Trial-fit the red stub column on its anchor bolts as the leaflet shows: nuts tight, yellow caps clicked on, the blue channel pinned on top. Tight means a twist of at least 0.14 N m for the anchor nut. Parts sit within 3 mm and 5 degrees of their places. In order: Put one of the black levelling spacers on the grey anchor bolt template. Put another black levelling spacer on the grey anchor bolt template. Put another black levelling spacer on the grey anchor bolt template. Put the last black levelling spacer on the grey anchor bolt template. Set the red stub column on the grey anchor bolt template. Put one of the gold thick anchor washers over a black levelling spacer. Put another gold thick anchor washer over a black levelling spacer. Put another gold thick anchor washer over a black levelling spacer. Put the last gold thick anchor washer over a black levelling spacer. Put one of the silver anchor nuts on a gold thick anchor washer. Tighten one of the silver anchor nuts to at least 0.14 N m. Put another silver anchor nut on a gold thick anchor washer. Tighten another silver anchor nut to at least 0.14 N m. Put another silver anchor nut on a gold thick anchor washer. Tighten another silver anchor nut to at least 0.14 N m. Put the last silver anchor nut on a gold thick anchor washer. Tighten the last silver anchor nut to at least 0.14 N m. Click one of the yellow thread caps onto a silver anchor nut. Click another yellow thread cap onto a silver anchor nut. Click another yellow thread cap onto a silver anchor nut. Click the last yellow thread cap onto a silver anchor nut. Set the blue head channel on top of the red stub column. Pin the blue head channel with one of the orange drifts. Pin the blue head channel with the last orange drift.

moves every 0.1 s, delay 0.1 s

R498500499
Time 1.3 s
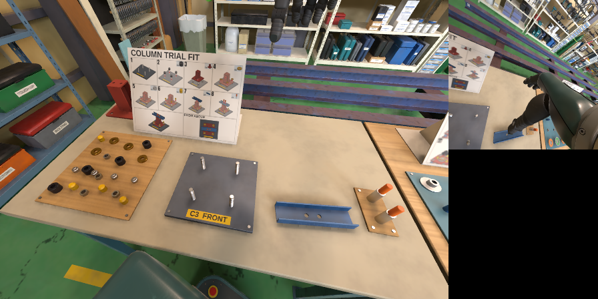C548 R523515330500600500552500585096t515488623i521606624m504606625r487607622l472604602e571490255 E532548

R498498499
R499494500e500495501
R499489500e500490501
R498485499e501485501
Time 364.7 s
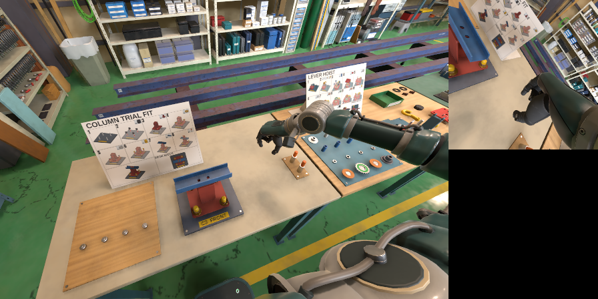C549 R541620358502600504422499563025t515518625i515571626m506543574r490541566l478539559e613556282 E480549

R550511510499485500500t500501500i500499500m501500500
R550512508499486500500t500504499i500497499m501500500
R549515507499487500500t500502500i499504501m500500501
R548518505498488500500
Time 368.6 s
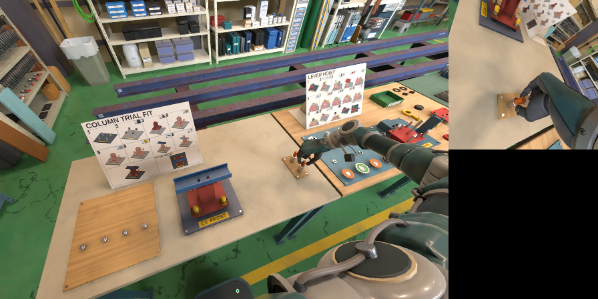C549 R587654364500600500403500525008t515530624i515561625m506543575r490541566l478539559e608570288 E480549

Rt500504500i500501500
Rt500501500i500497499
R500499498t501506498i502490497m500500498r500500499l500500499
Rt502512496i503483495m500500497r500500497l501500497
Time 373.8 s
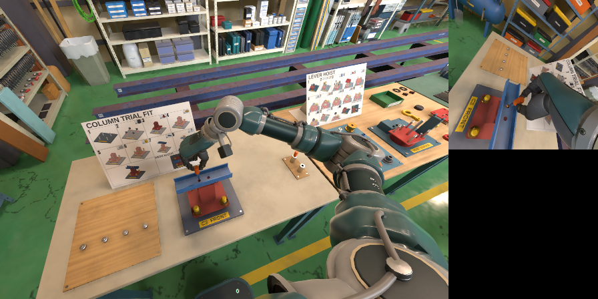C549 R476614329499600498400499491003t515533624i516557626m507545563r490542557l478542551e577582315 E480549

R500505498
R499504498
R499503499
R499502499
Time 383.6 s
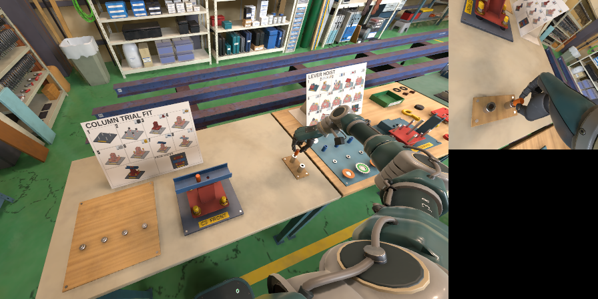C549 R582648378500600500403500525003t515533624i516558625m507544564r491541557l479541552e599578297 E480549

R486457492500496501500e510480494
R475459487500493501500r500501499
R464465482500491500500
R458471479500489500500
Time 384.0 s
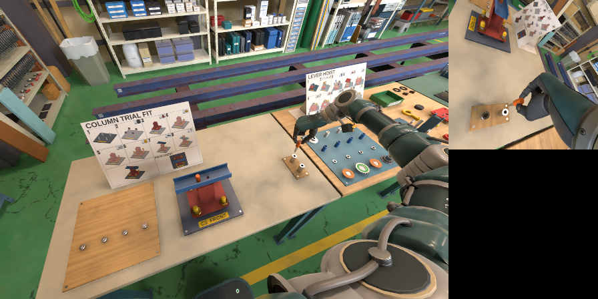C549 R576631376499600500402499519003t515533624i516558625m507545563r490542557l478542551e604570294 E480549

R457473478500487500500
R456475479500485500500
R456476479499484500500
R455477478499483501500
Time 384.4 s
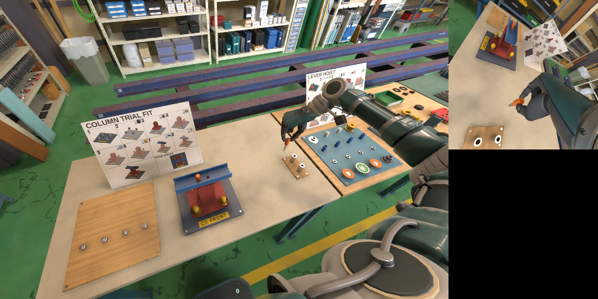C549 R558619367500600501400500500003t515533624i516558625m507545563r490542556l478542551e606567292 E480549

R455478477500483501500
R455478477500483500500e488503515
R454478477499482500500e484504519
R454480477499482500500
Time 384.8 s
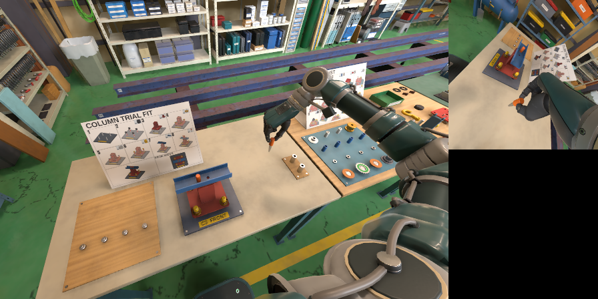C549 R539610358500600501403500475003t515533624i516558625m507545563r490542556l478542551e602568297 E480549

R454481477500483500500
R454481477500483501500
R454481477499483501500
R453482477500484500500
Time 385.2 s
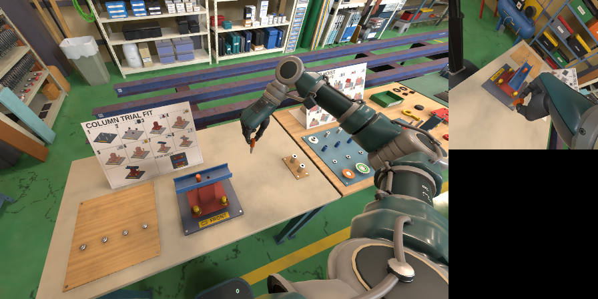C549 R520601348500600501413500450003t515533624i516558625m507545563r490542556l478542551e593571306 E480549

R452484477500485500500e467502524
R453485476500486500500e466499523
R453487476500488500500t503516495r500501500
R457494478500490500500
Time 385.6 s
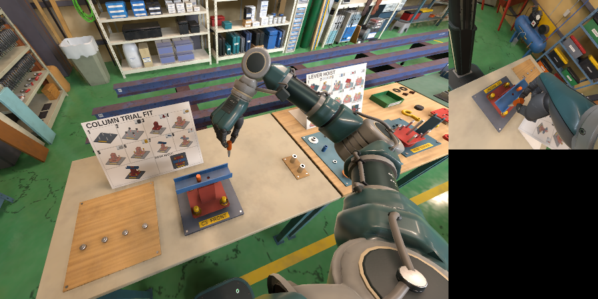C549 R500594339500600500427500431003t515533624i516558625m507545563r490542556l478542551e579573317 E480549

R464506482500492501500
R477510488500495501500
R490506494
R498501497
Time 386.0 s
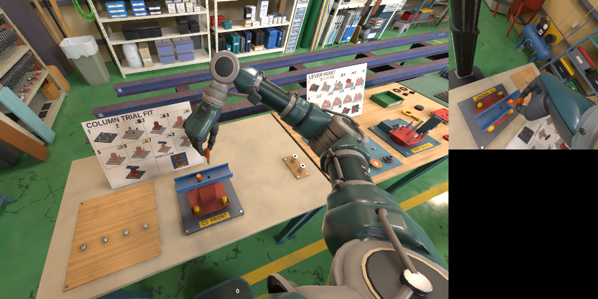C549 R485595331500600500436500423003t515533624i516558625m507545563r490543556l478542551e567575322 E480549

hold
hold
R499507499499500501500
R500516500498500501500
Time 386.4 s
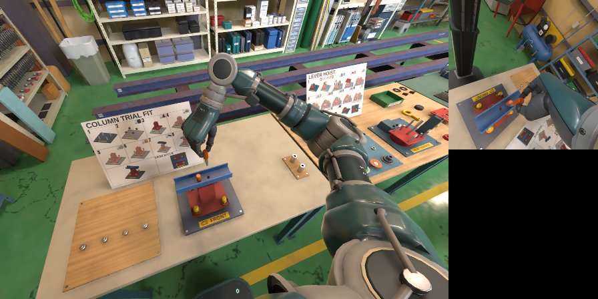C549 R484595331499600500436500423003t515533624i516558625m507545563r490543556l478542551e567575322 E480549

R500524500
R500527499
R500526497
R499521498
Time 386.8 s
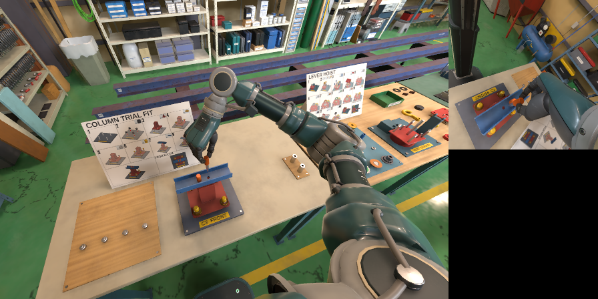C549 R484605331498600498436498423003t515533624i516558625m507545563r490543556l478542551e568580320 E480549

R499516498
R499512498
R499508498
R499505499
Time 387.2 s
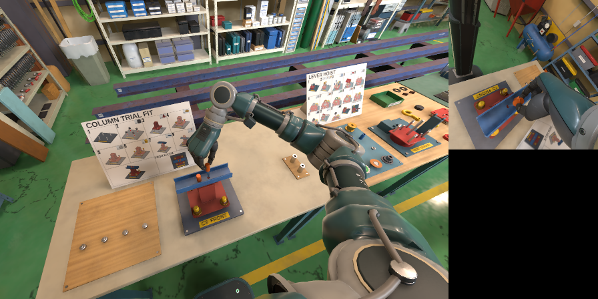C549 R484613331498600498436498423003t515533624i516558625m507545563r490543556l478542551e569583319 E480549

R500504499
R500503498
R499502498
hold
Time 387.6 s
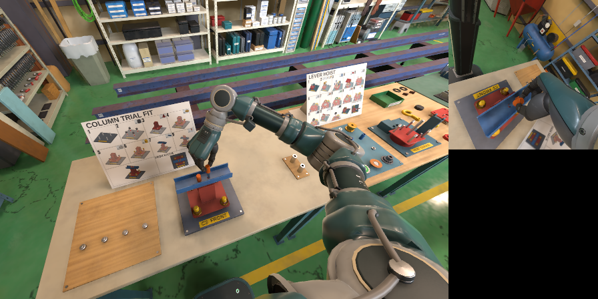C549 R484615331498600498436498423003t515533624i516558625m507545563r490543556l478542551e569584318 E480549

hold
hold
R500503499
R500507499
R500510499e502500499
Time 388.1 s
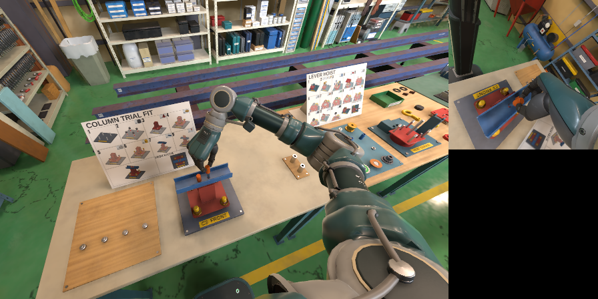C549 R484616331498600499436498423003t515533624i516558625m507545563r490543556l478542551e569584318 E480549

R499511498
R499511498
R499511498
R499509499
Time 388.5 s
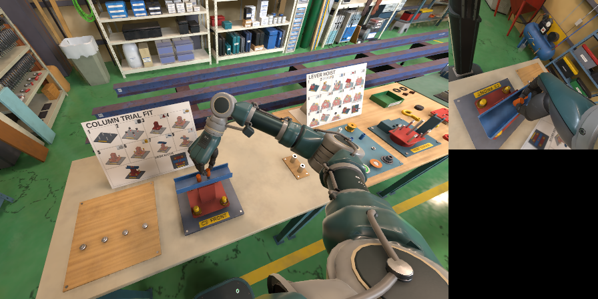C549 R484621331498600499436498423003t515533624i516558625m507545563r490543556l478542551e569585318 E480549

R499507499
R500505499
R500503498
R500502498
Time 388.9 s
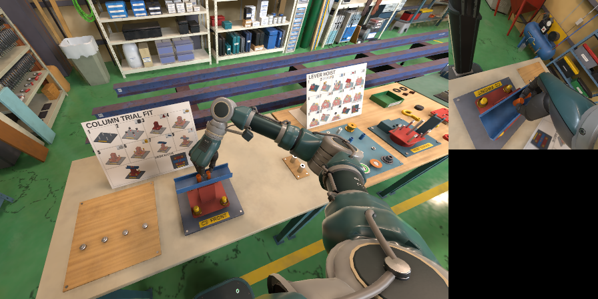C549 R484624331498600498436498423003t515533624i516558625m507545563r490543556l478542551e569587317 E480549

hold
hold
Rt503512497i502488496
Rt501504499i500496499
Rt500499500i500501500
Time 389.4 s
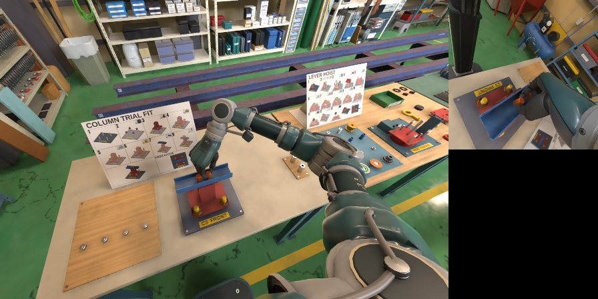C549 R484625331498600499436498423004t515533624i516558625m507545563r490543556l478542551e569587317 E480549

R499501499t500499500i500501500
Rt500498500i500501500
Rt500498500i500502500
Rt500497500i500503500
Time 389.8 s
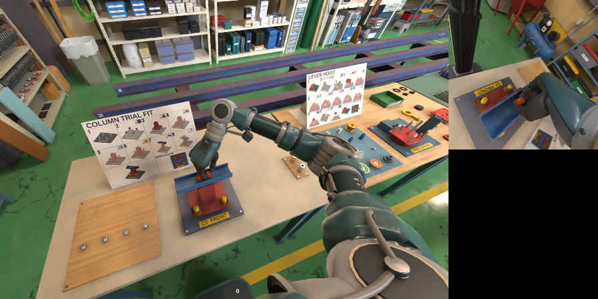C549 R484625331498600498436498423007t515531624i516561626m507545563r490543556l478542551e569587317 E480549

Rt500498500
Ri499503500m500499503r500498502l500499501
Rm500499507r500499504l501498505
Rm499500505r500497505l500499504
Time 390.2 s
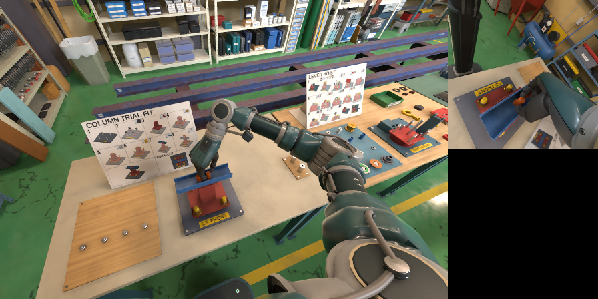C549 R484625331498600498436498423010t515529624i515564626m507544565r490542557l478541552e569587317 E480549

Rm499500503r500499506l500499503
Rm500500502l500500502
Rm500500502r500501503
Rm500500502r500500502l500500502
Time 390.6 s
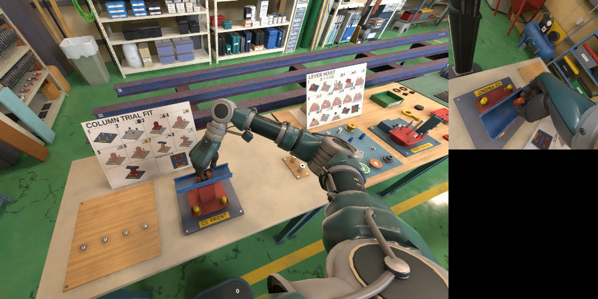C549 R484625331498600498436498423011t515528624i515565626m507543570r490540564l478540556e569587317 E480549

R500498498m500500502r500500502
R500494498m500500502l500500502
R499488498m500500502
R499483499m500500502l501500501
R499481499m500500502
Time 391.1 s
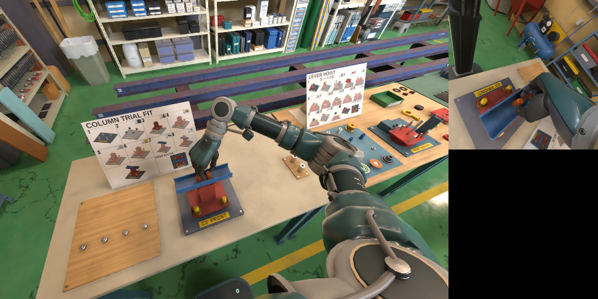C549 R484623331498600498436498423011t515528624i515565626m506543572r490540566l478540559e569586317 E480549

R499488498
R500496498l500499501
R500499499
hold
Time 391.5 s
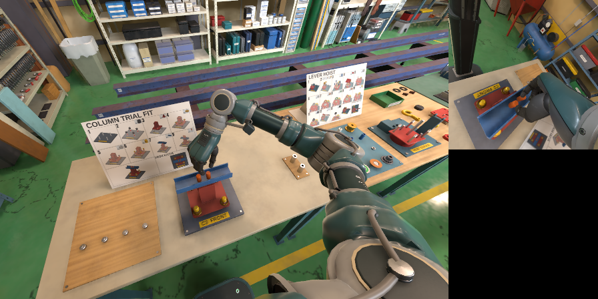C549 R484618331498600498436498423011t515528624i515565626m507543574r490540566l479539559e569585318 E480549

R501498499500501500500t500497501i500503500
R512493497500506500500t500492501i500508500
R525488495500511500500t500487500i500513499
R531486494500514500500t500484500i500516500
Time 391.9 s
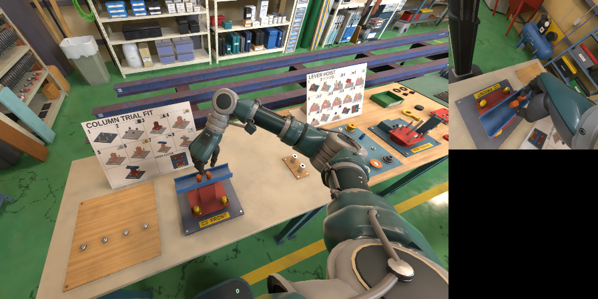C549 R487616331498600498434498425015t515525625i515568626m507543574r490540566l479539560e572584317 E480549

R528486494500516500500
R525487495500516499500i500506500
R523488495500516499500
R524487495501516499500
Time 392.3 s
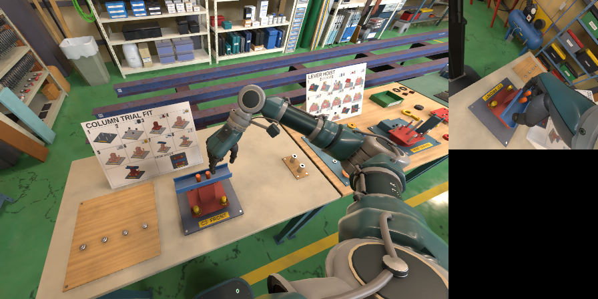C549 R499611329498600499418498442038t515510625i515584626m507543574r490540566l479539560e587579309 E480549

R525487495500516499500
R524487495500514500500
R522489496500511500500
R518491497500508499500
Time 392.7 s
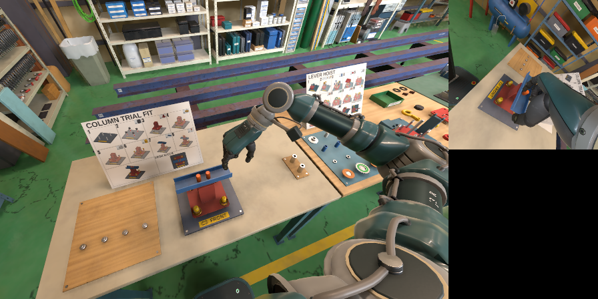C549 R510605328499600500407499463039t515510625i515584625m507543574r490540566l479539560e600571300 E480549

R513493497500506499500
R507496497
hold
hold
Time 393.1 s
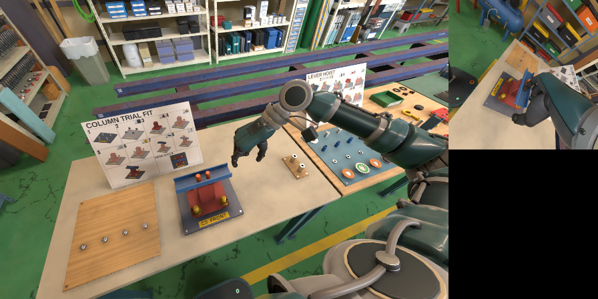C549 R516602327500600500404500472039t515510625i515584625m507543574r490540566l479539560e605566294 E480549

hold
hold
hold
hold
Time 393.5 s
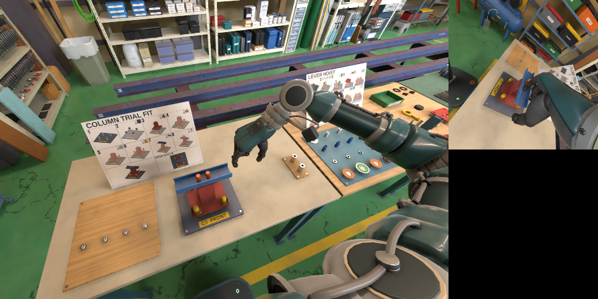C549 R516602327500600500404500471039t515510625i515584625m507543574r490540566l479539560e606566294 E480549

hold
hold
hold
hold
